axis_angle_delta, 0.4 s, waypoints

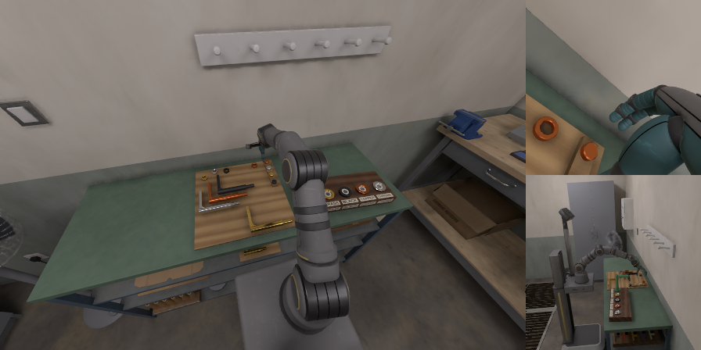R 665 -36 116, -1 0 -100, 98 -20 -1, 67, tips 13 -1 105, 18 79 105, 3 79 105. Base. Camera 17 138 688, 65 -18 -73, -26 -97 0

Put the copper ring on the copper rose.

position: 3.5 3.9 -5.8; rotation: 0.06 -0.12 0.99 5.0; gripper: 6.8; thumb: 0.0 0.0 0.0; index: 0.0 0.0 0.0; middle: 0.0 0.0 0.0
base: 0.0 0.0 0.0
